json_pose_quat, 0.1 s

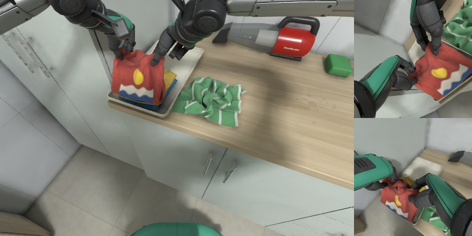R 525 58 1024, -5 58 -81, 98 -13 -16, 4, tips 16 40 123, 23 59 125, 6 58 125, -10 43 56, -22 41 51. L 556 153 1023, 17 21 -96, -85 52 -4, 1, tips 17 -40 123, 24 -57 126, 6 -55 124, -10 -43 56, -22 -41 51. Base. Head 0 46. Camera 132 0 1292, 60 0 -80, 0 -100 0
{"right": {"position": [0.525, 0.058, 1.024], "rotation": [0.253, -0.731, -0.609, -0.174], "gripper": 0.004, "thumb": [0.016, 0.040, 0.123], "index": [0.023, 0.059, 0.125], "middle": [0.006, 0.058, 0.125], "ring": [-0.010, 0.043, 0.056], "little": [-0.022, 0.041, 0.051]}, "left": {"position": [0.556, 0.153, 1.023], "rotation": [0.130, -0.488, 0.862, 0.050], "gripper": 0.001, "thumb": [0.017, -0.040, 0.123], "index": [0.024, -0.057, 0.126], "middle": [0.006, -0.055, 0.124], "ring": [-0.010, -0.043, 0.056], "little": [-0.022, -0.041, 0.051]}, "base": [0.000, 0.000, 0.000], "head": [0.001, 0.801]}

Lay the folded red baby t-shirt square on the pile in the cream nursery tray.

{"right": {"position": [0.536, 0.054, 1.015], "rotation": [0.267, -0.733, -0.604, -0.164], "gripper": 0.000, "thumb": [0.018, 0.059, 0.115], "index": [0.022, 0.050, 0.122], "middle": [0.006, 0.048, 0.120], "ring": [-0.010, 0.042, 0.056], "little": [-0.021, 0.041, 0.052]}, "left": {"position": [0.567, 0.148, 1.016], "rotation": [0.123, -0.486, 0.863, 0.064], "gripper": 0.000, "thumb": [0.017, -0.059, 0.115], "index": [0.021, -0.044, 0.121], "middle": [0.006, -0.047, 0.120], "ring": [-0.011, -0.042, 0.056], "little": [-0.021, -0.041, 0.052]}}
